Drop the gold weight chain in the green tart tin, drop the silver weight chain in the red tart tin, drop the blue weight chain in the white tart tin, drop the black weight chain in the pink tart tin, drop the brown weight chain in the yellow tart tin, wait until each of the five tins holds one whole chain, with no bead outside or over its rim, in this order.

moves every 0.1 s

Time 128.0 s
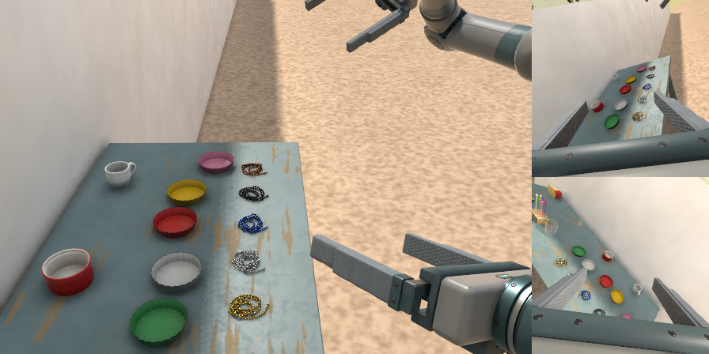C531 R527559489417542464447458574128e620580572 L524587354449527581585533542128e622587245

R501499500 L501499500
R500503497
R498508492499500499494
R493518483498500498500
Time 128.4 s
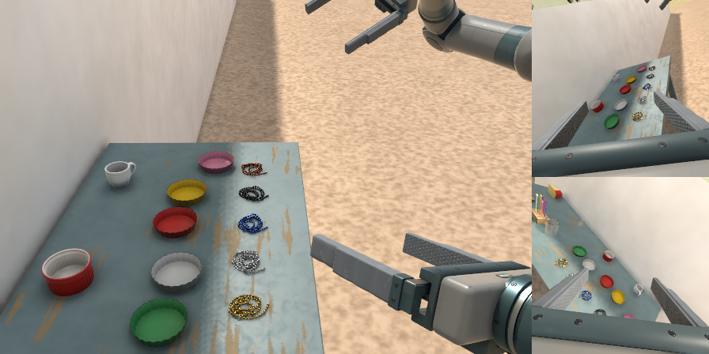C531 R526561488417543463446459574122e619581571 L524587354449527581585533542128e622587245

R488529472497500497495
R484538463497500496500
R483544458497500495496
R482545456496500495500
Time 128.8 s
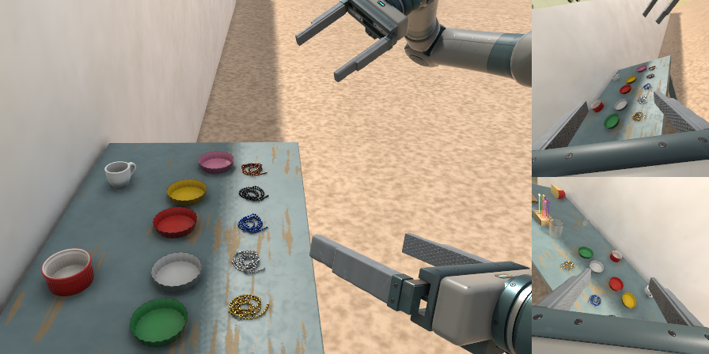C531 R520574476419545462444465575113e606590566 L524587354449527581585532542128e622587245

R482546456496499495495
R482546456496499496500
R482547456496500495495
R482547456496500495500
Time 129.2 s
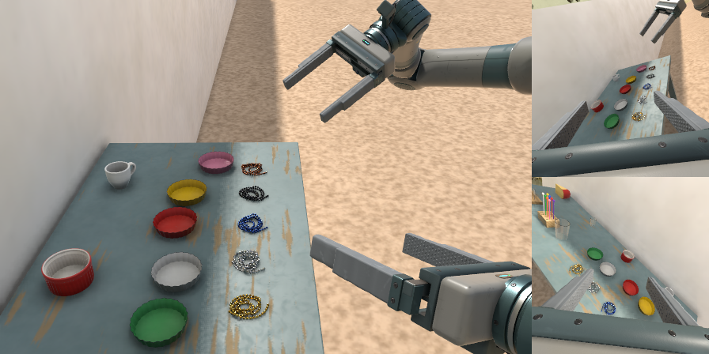C531 R513590461422548459442472576103e593603555 L524587354449527581585532542128e622587245

R481547455496500495495
R481547456496500495500
R481547456496500495496
R482546457496500495500e483535463
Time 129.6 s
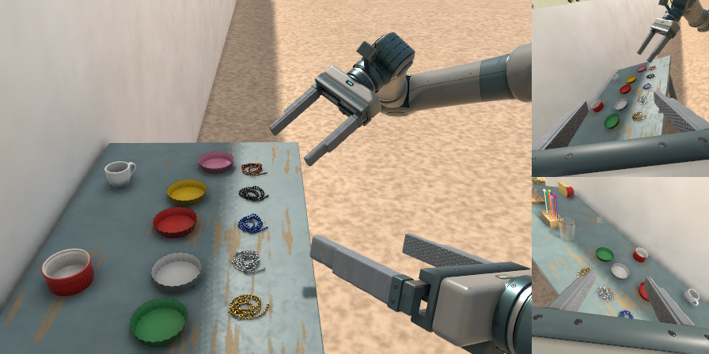C531 R506607445426551457440479578094e584617542 L524587354449527581585532542128e622587245

R482547456496500495496
R482546456496500496500
R481547456496499496500
R481546457496499496500
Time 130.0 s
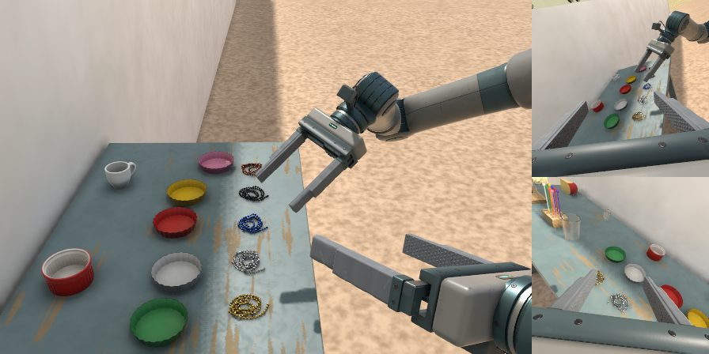C531 R499623430429553454439486578090e580628529 L524587354449527581585532542128e622587245

R481547457496499495500
R481546457496500495500
R481547457495500495500
R482545457495500496500
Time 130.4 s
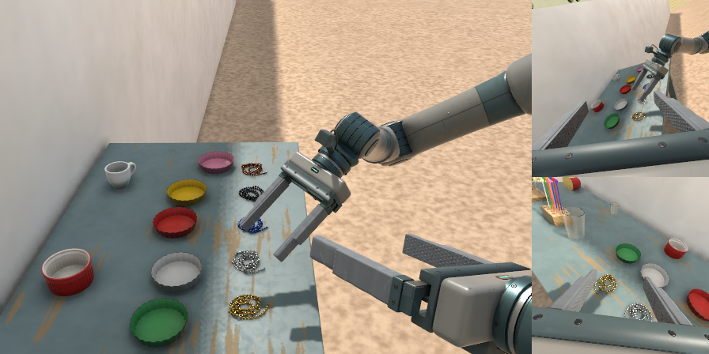C531 R492639415432555451438494578090e578638515 L524587354449527581585532542128e622587245

R482544459496500496500e497519463
R485537466497500497500
R489527475497500497500
R494516486
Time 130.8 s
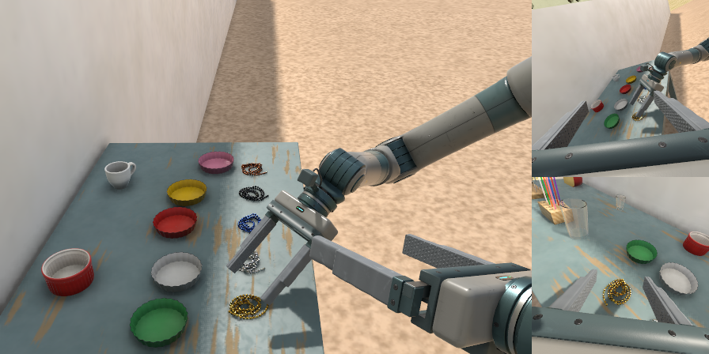C531 R487652403435556449438499578090e577644504 L524587353449527581585532542128e622587245

R497507494
hold
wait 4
R502498502
R502497502
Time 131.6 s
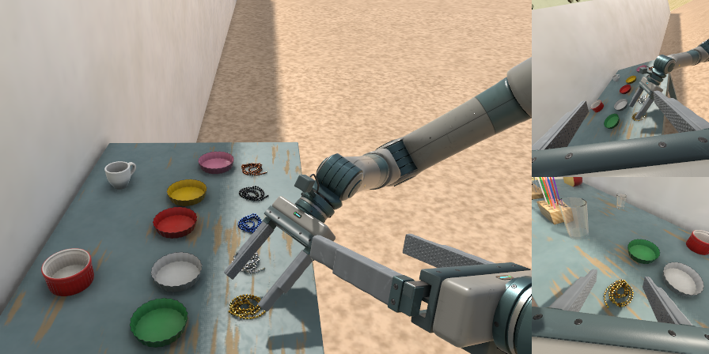C531 R486653402435556448438500578090e577645502 L524587354449527582585532542128e622587245

hold
hold
hold
hold
R500502501
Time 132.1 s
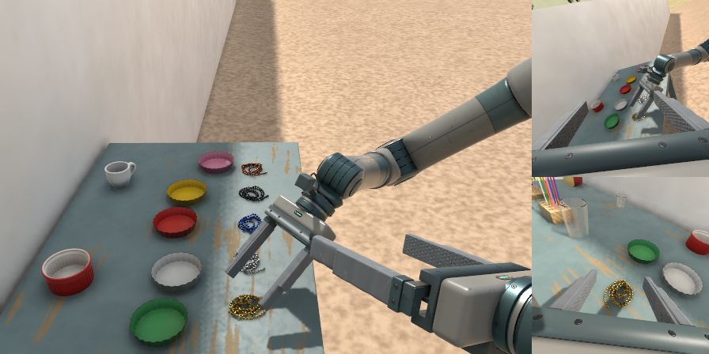C531 R487653402435556448438500578090e577644502 L524587354449527582585532542128e622587245

R500506501
R499513502
R499518502
R499519501
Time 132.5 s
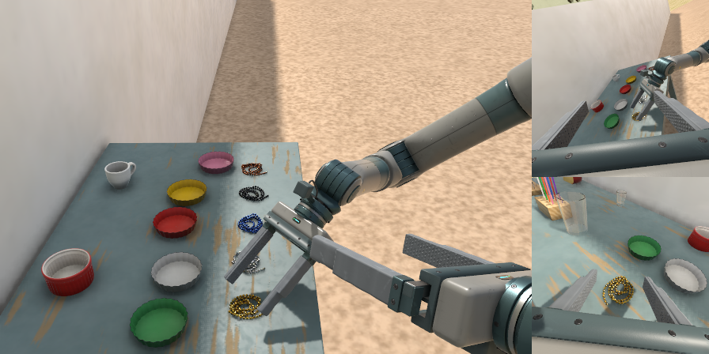C531 R486657403435556448438500578090e578646502 L524587354449527582585532542128e622587245

R499518501
R500514501
R501510501
R501505501
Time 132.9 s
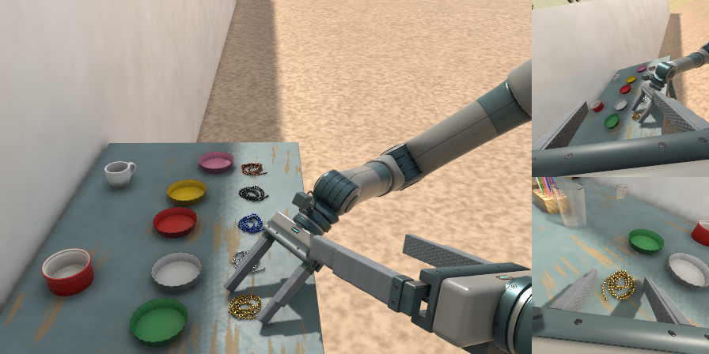C531 R486662403435556448438500578090e580648502 L524587354449527582585532542128e622587245

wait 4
R501500500
hold
R501501500500500500500
hold
hold
R501501501500500500460
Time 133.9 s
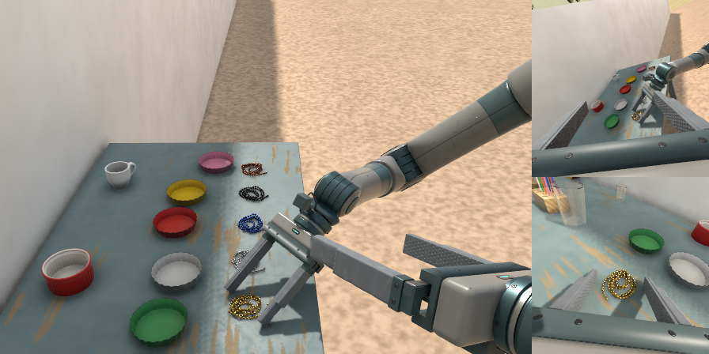C531 R486663403435555448438500578090e580648502 L524587354449527582585532542128e622587245

R501501501500500500460
R501501501500500500460
R500501501500500500460
R500501501500500500490
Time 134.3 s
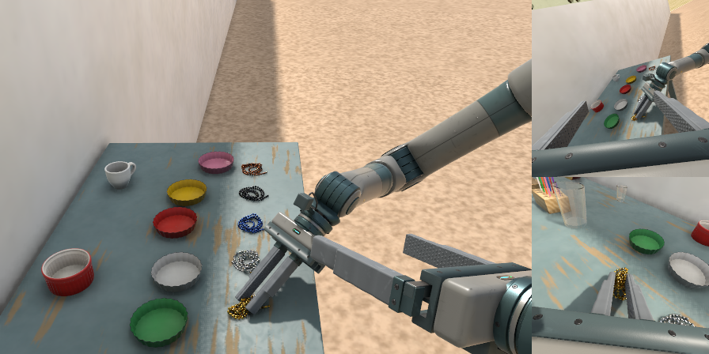C531 R486663403435555448438500578019e581648502 L524587353449527582585532542128e622587245

R500501501501500500490
R499501501501500500468
hold
R499500501
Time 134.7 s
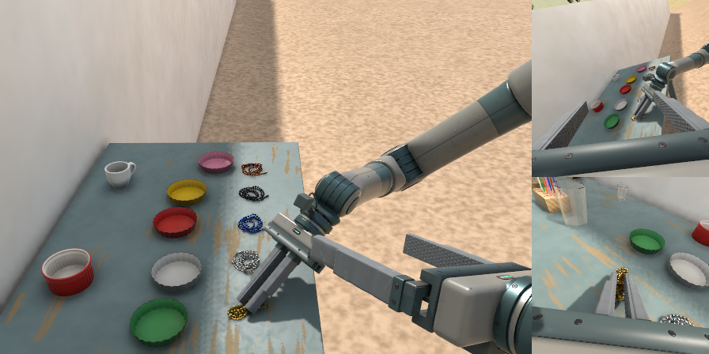C531 R486663402435555448437500578015e580648502 L524587354449527582585532542128e622587245

R499495501
R499489501
R500475501
R501461500
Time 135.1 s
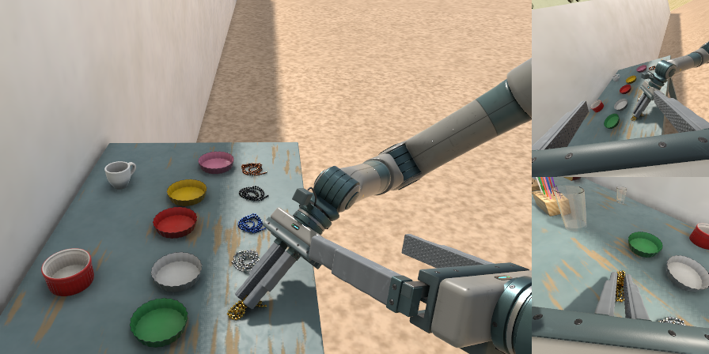C531 R486658402435556449438499578014e579647502 L524587354449527582585532542128e622587245

R501448501e478478501
R501439501e474473500
R501435501e472470499
R501434500e472469497
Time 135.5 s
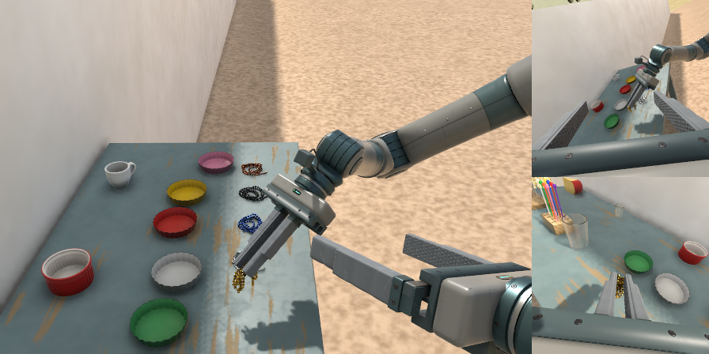C531 R486638403435556449438499578014e571639502 L524587354449527582585532542128e622587245

R501440500
R501447501
R501461501
R501473501
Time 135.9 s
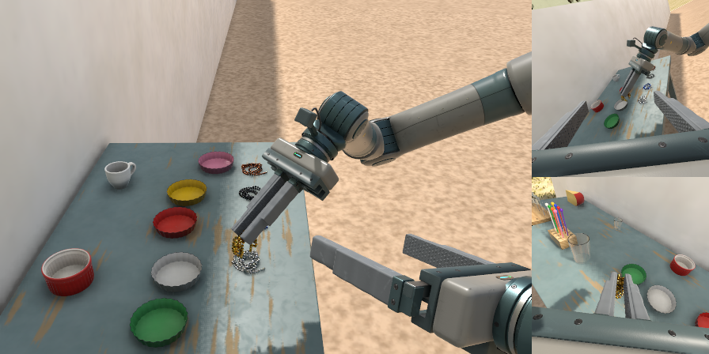C531 R486622402435556449438499578014e564630501 L524587354449527582585532542128e622587245

R501485501
hold
hold
hold
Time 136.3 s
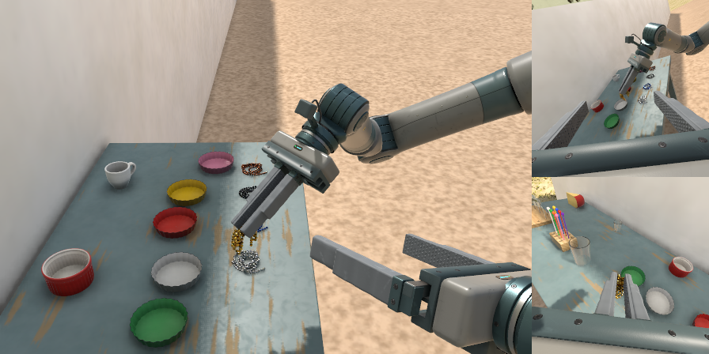C531 R486619402435556448438499578014e562628501 L524587354449527582585532542128e622587245

hold
hold
hold
hold
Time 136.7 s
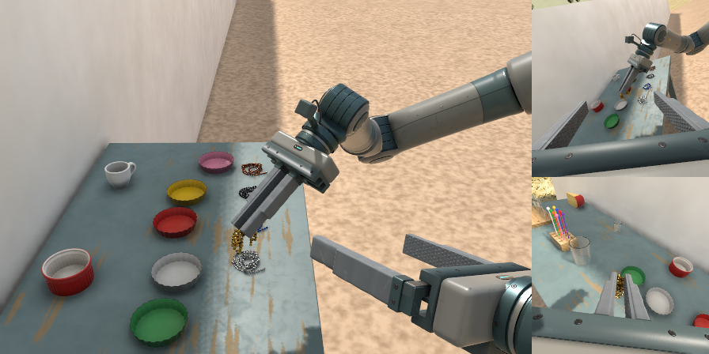C531 R486619402435556448438499578014e562628501 L524587354449527582585532542128e622587245

hold
hold
hold
R497499500
R491499498499501500500
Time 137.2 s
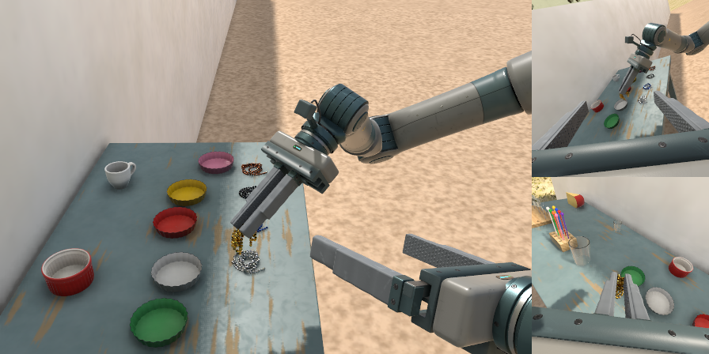C531 R485619402435556448438499578014e562628500 L524587354449527582585532542128e622587245

R480499495499502501500
R469498492499503501500
R457498488498504502500
R447498486498504502500
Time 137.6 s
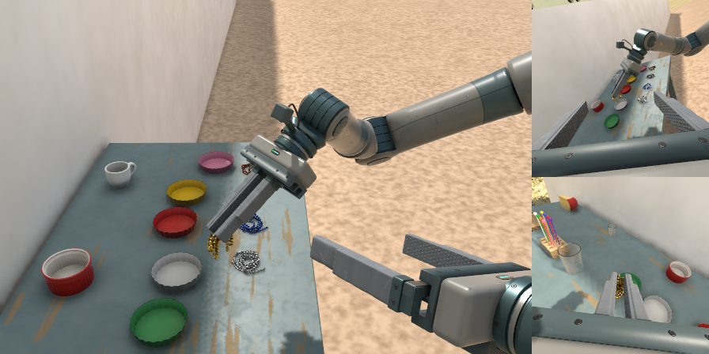C531 R473619399433555450440500580013e559626495 L524587354449527581585532542128e622587245

R441498484498505503500
R441499484498505503500
R449501486498505503500
R459506489
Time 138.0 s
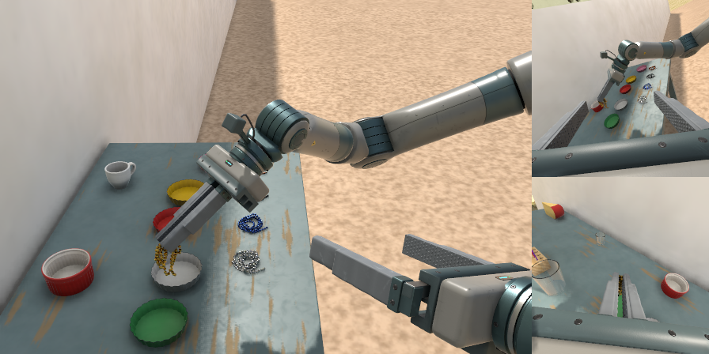C531 R454620393429552452444501583008e554621484 L524587353449527581585532542128e622587245

R472516493499503502500
R483528496
R492542499
R497551500
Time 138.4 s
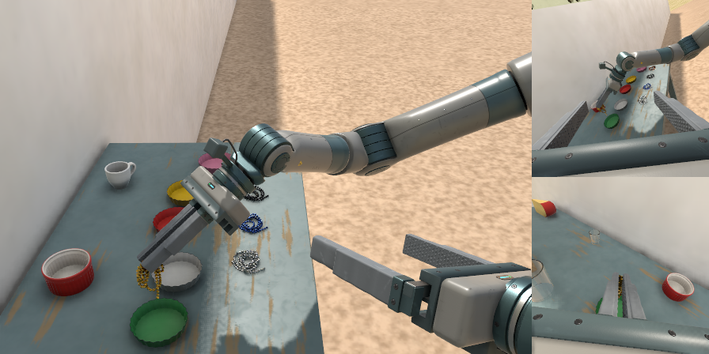C531 R447630392428551453446500584008e554623479 L524587354449527581585532542128e622587245

R500556500
R501557501
R502555501
R502550501
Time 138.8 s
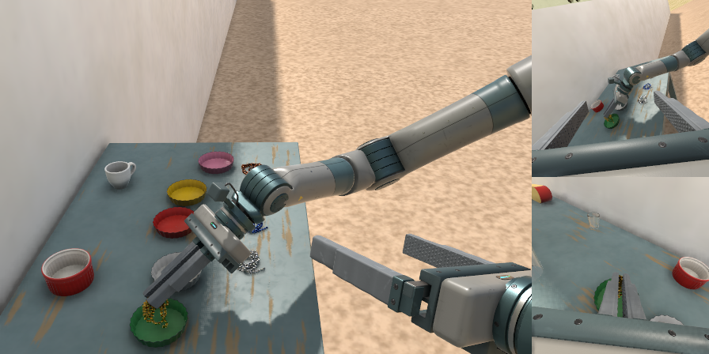C531 R447650392428551453446500584008e559631478 L524587354449527581585532542128e622587245

R502539501
R502526501
R501513501
hold
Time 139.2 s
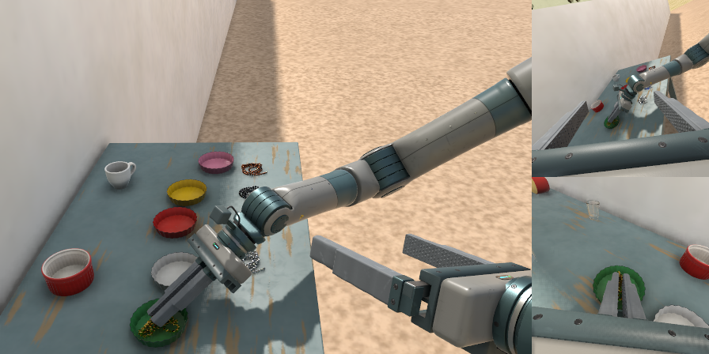C531 R447659392428551453446500584008e562636477 L524587354449527582585532542128e622587245

hold
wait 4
R501497501
hold
hold
